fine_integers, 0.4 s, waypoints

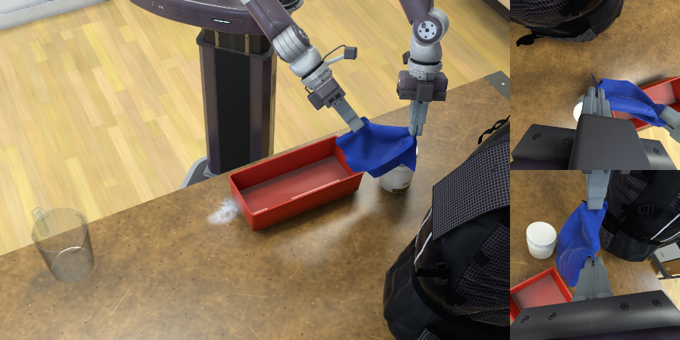R 381 474 1196, 22 75 -62, 78 24 58, 2. L 359 600 1203, 38 10 -92, 27 -96 0, 2. Camera 1429 597 2260, -61 -21 -76, -32 95 0
38140,47353,119630,-13144,-23111,-12576,219,35896,59964,120300,-29985,-4208,-6186,230

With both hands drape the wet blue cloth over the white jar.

33175,51472,117890,-13902,-21763,-13207,0,32308,64096,118576,-29559,-2811,-6123,1
